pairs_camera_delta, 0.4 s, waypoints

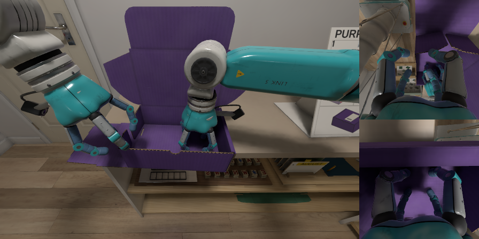R 46 63 368, -1 75 66, -75 43 -50, 53, tips 0 -33 123, 33 0 123, 0 33 123, -33 0 123. L -126 37 263, 32 71 63, -66 -31 69, 53, tips 0 33 123, 33 0 123, 0 -33 123, -33 0 123. Base. Head 0 41. Camera 306, 0 -75 -66

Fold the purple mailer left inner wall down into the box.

R: position x=+1 y=+7 z=+6 rotation rx=-0.3 ry=+0.0 rz=+0.1 grip=-1 thumb thumb_x=+0 thumb_y=+1 thumb_z=+1 index index_x=-2 index_y=+0 index_z=+1 middle middle_x=+0 middle_y=+0 middle_z=+0 ring ring_x=-5 ring_y=+0 ring_z=+1 | L: position x=-85 y=+1 z=-9 rotation rx=+1.5 ry=+3.9 rz=-13.7 grip=-1 thumb thumb_x=+0 thumb_y=+0 thumb_z=+0 index index_x=+0 index_y=+0 index_z=+0 middle middle_x=+0 middle_y=+0 middle_z=+1 ring ring_x=+0 ring_y=+0 ring_z=+0 | base forward=+0 left=+0 turn_left=+0.0
